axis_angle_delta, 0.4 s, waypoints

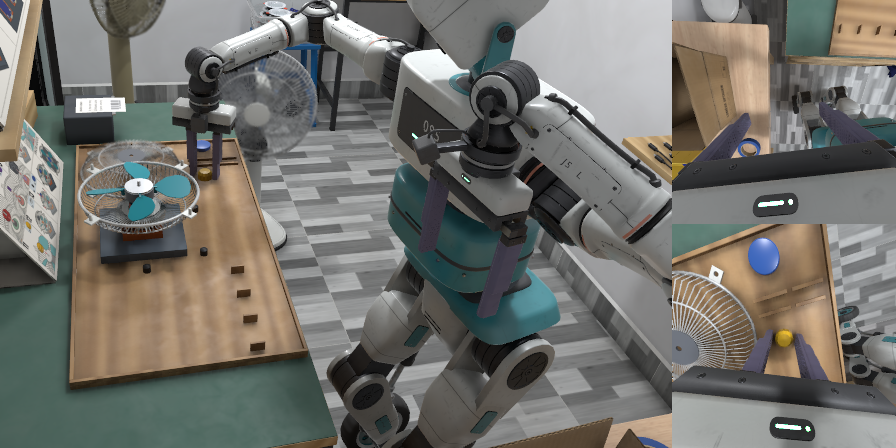R 377 -493 26, 0 0 -100, -81 58 0, 42. L 281 279 307, 0 0 -100, 0 -100 0, 128. Base. Camera 788 803 865, -42 -70 -58, -89 45 10

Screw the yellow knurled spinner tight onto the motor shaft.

right position: 0.0 0.0 0.0; rotation: 0.13 -0.99 0.02 0.3; gripper: 0.2
left position: 0.0 0.0 0.0
base: 0.0 0.0 0.0
